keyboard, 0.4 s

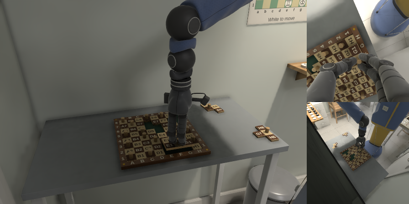R 74 454 639, 0 100 0, -29 0 -96, 2, tips 0 -14 176, 15 11 178, -15 10 178. Camera 514, -1 45 89, 100 2 0

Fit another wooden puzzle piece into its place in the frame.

> a1 f6 x2
